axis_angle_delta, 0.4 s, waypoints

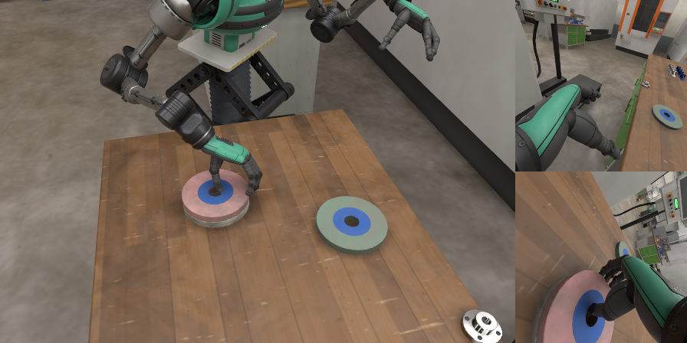R 313 -464 36, 25 -25 -93, 74 68 2, 51, tips 16 14 125, 21 80 126, 4 78 126, -12 72 122, -28 74 109. L 501 38 212, 7 -75 -66, -100 -1 -9, 96, tips 15 12 123, 21 -106 124, 4 -106 125, -13 -107 122, -28 -104 102. Camera 698 -986 678, -39 63 -67, 85 53 0

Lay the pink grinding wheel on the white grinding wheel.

right position: -0.1 0.0 0.0; rotation: -0.58 0.81 -0.03 0.4; gripper: 5.7; thumb: 0.0 -0.3 0.0; index: 0.0 0.4 0.0; middle: 0.0 0.4 0.0; ring: 0.0 0.4 0.0; little: 0.0 0.4 0.0
left position: 0.0 0.0 0.0; rotation: -0.75 -0.61 -0.26 0.1
